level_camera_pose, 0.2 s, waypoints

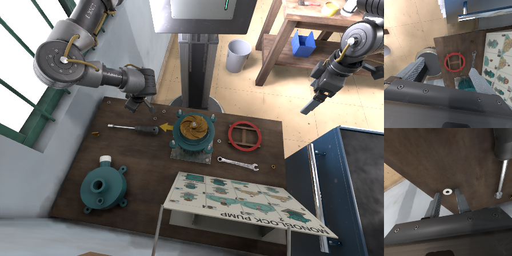R -265 741 480, -38 91 17, -41 0 -91, 35. L 377 463 343, 0 100 0, -51 0 -86, 110. Base. Camera 758, 1 89 45, 100 -1 0
R434685370462591517459500409035 L594616336500600500449500414110 B500500500

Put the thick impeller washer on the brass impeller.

R434685370462591517459500409000
